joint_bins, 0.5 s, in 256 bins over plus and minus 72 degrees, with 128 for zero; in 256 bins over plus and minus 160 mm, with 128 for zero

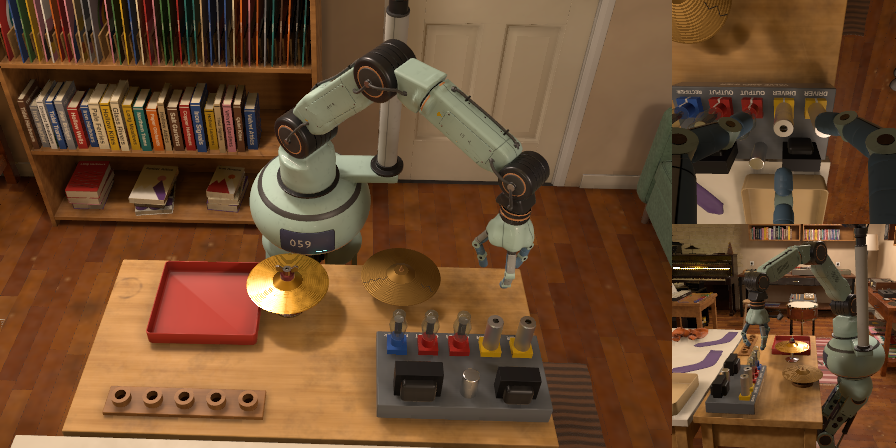R joints -49 33 74 -5 69 -9, 385 433 271, 0 -1 -100, 50 87 -1, 62, tips 0 -39 147, 34 20 147, -34 19 147. Torso joints 295. Base. Camera 1436 106 1348, -74 -2 -67, -2 100 0

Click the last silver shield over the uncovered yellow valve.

done
